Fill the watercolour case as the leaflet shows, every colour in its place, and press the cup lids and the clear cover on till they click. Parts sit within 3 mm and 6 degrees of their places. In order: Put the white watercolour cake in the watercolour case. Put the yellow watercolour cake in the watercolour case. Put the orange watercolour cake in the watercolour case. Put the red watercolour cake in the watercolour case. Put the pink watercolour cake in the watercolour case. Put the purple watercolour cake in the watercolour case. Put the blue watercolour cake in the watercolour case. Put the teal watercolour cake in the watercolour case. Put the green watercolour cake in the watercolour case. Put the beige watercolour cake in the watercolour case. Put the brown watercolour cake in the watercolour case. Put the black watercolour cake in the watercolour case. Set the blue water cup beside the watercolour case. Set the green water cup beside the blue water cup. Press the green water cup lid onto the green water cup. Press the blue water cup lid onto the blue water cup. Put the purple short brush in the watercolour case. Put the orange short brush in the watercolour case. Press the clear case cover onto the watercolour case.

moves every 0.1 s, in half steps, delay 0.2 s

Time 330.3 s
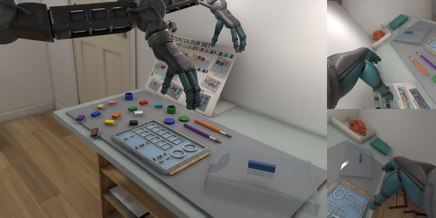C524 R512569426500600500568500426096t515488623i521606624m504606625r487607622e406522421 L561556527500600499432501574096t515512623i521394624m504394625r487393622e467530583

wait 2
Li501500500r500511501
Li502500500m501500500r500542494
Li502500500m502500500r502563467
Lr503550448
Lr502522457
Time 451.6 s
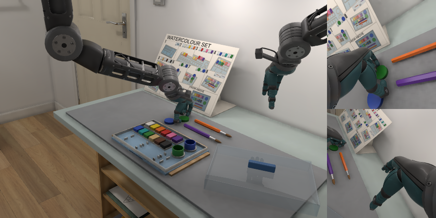C524 R585582461500600500519500598096t515488623i521606624m504606625r487607622e627476385 L523626506500600500446500416029t516484607i516422608m506456575r490460566e431541457

Lt500496500i500505500
Li500505500
Lt500499500i500503499m500500499
Lt500493498i501508497m500500497r500500497
Lt501487496i502513494
Lt501486496i502514495m500500497r500500497
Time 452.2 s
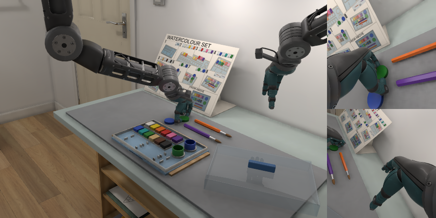C524 R585582461500600500519500598096t515488623i521606624m504606625r487607622e627476385 L522626506500600500447500416022t516479606i517428607m506456573r490460565e431541457

Lt502484495i503515494m500500497r500500497
L500488500i503515495m500500497r500500497
L500472500m500500497r500500497
L500454492500504500500m500500497r500499497
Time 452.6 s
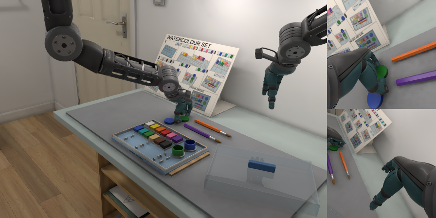C524 R585582461500600500519500598096t515488623i521606624m504606625r487607622e627476385 L522626506500600500446500416021t516479606i517428607m506456570r490460562e430541457

L499444478500514500500e462496507
L495448454500524500500m500500497r500499498
L490464430500534500500
L488482412500540500500m500500497r500499498
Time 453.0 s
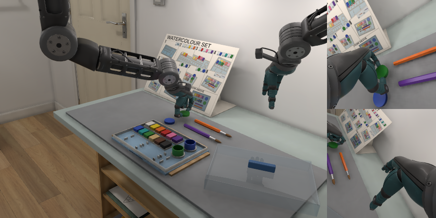C524 R585582461500600500519500598096t515488623i521606624m504606625r487607622e627475385 L522617503500600500441500419021t517478607i518428607m506456566r490459558e423540457

L488494408500544500500
L488498410498546500500
L488500412498546500500e463488521
L488500412500546500500e469488525
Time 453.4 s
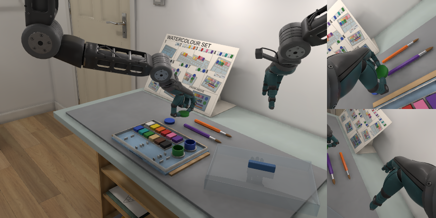C524 R585582461500600500519500598096t515488623i521606624m504606625r487607622e627475385 L520613486500600500421500438021t517478607i518428607m506456563r490458556e414539457

L488500412500546500500
L490500412498546500500
L488500410498546500500
L490500412498542500500
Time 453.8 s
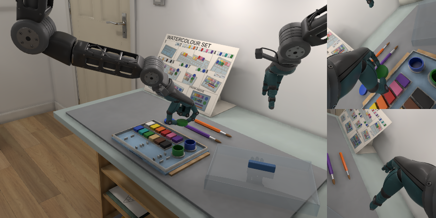C524 R585582461500600500519500598096t515488623i521606624m504606625r487607622e627475385 L518613468499600500406500466021t517478607i518428607m506456563r490458556e408536462

L490500416498538500500
L490502424500532500500
L492504434500524500500
L493510446498516500500
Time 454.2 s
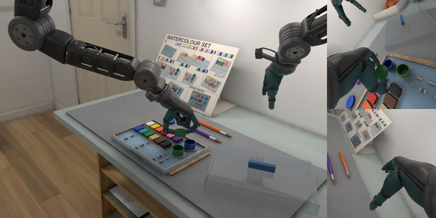C524 R585582461500600500519500598096t515488623i521606624m504606625r487607622e627475385 L515613451499600500400499494021t517478607i518428607m506456563r490458556e407536464

L497516464498508500500
L498516482
L498510492
hold
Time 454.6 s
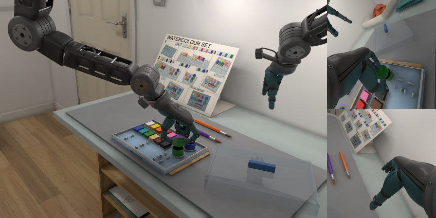C524 R585582461500600500519500598096t515488623i521606624m504606625r487607622e627475385 L514616441499600500400499504021t517478607i518428607m506456563r490458556e408536462

hold
L500506502
L498512502
L498512502
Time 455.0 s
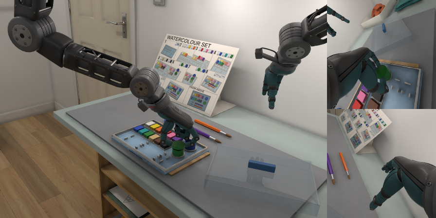C524 R585582461500600500519500598096t515488623i521606624m504606625r487607622e627475385 L514617441499600500400499504021t517478607i518428607m506456563r490458556e408536462

L500510502
L500506500
L500504500
hold
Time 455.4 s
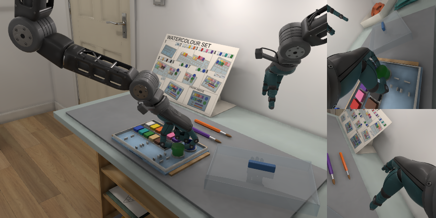C524 R585582461500600500519500598096t515488623i521606624m504606625r487607622e627476385 L514619441499600500400499504021t517478607i518428607m506456563r490458556e408537461

L500502500
hold
hold
Lt502484494i501515494m500499500r500499500
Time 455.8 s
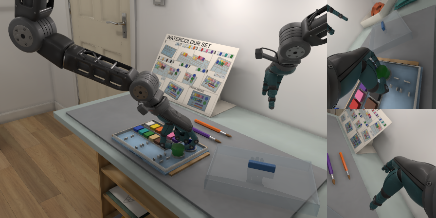C524 R585582461500600500519500598096t515488623i521606624m504606625r487607622e627475385 L514619441499600500400499504021t517478607i518428607m506456563r490458556e408537461

L500504500
L500510500
L500514500
L498518500
